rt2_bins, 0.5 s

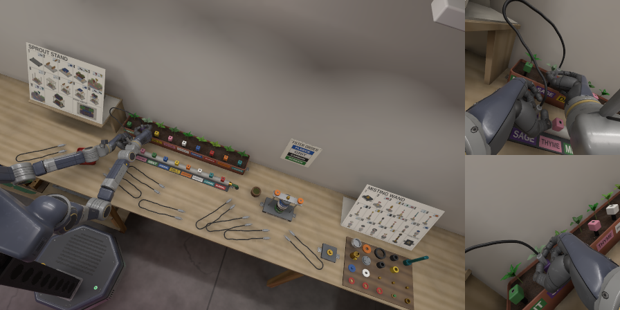R 748 -157 117, 75 57 -34, 64 -76 13, 6, tips 20 32 106, 19 61 108, 7 45 63, -10 43 56, -22 42 51. L 644 -150 77, 37 -81 -45, -91 -42 0, 10, tips 18 -29 107, 18 -65 108, 7 -44 69, -10 -41 64, -21 -39 58. Base. Camera -73 -760 1471, 53 4 -85, 30 -94 15

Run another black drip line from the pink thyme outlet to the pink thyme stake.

0 106 118 136 126 129 128 222 126 126 127 127 131 128 128 127 136 128 127 133 128 126 133 118 149 134 129 129 128 222 128 127 127 128 130 128 128 128 132 128 128 129 128 129 129 128 128 128
